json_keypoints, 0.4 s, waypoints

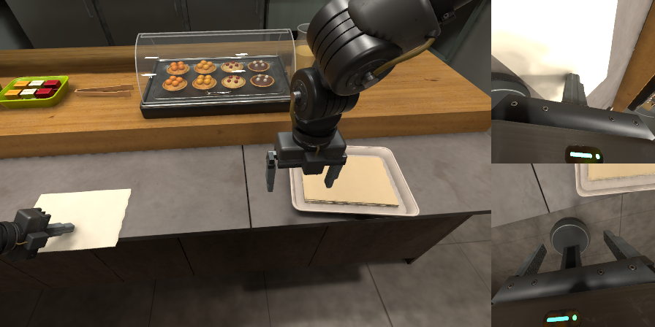R 434 -142 235, 0 0 -100, 0 -100 0, 110. L 497 444 20, 54 -36 -76, 63 -43 65, 0. Camera 129 -6 635, 67 -6 -74, -8 -100 0
{"right": {"points": [434.6, -141.5, 354.6, 434.5, -76.5, 234.5, 434.5, -206.5, 234.6]}, "left": {"points": [432.1, 487.2, 111.3, 503.5, 439.8, 26.7, 490.9, 448.3, 13.7]}}

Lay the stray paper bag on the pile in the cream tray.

{"right": {"points": [434.9, -141.5, 354.7, 434.8, -76.5, 234.7, 434.8, -206.5, 234.7]}, "left": {"points": [397.1, 531.5, 105.5, 482.0, 472.5, 42.1, 462.1, 483.0, 15.3]}}
